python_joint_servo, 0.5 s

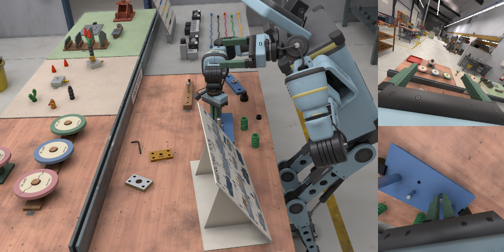R joints 113 6 -85 93 -96 94 41, 453 44 59, -1 0 -100, 71 -70 -1, 10. L joints 73 80 23 129 77 -76 -137, 412 410 513, 99 -11 -7, -10 -98 16, 110. Torso joints 373. Base. Camera 432 1586 1013, 8 -84 -54, -100 -5 -7
right.servo_j([1.972, 0.113, -1.490, 1.620, -1.675, 1.642, 0.709])
right.gripper.move(0.010)
left.servo_j([1.280, 1.400, 0.396, 2.244, 1.345, -1.321, -2.397])
left.gripper.move(0.110)
torso.move(0.373)
base.move(0.000, 0.000, 0.000)

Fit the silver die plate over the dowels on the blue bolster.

right.servo_j([1.982, 0.112, -1.482, 1.620, -1.665, 1.651, 0.710])
right.gripper.move(0.022)
left.servo_j([1.279, 1.399, 0.396, 2.245, 1.344, -1.322, -2.397])
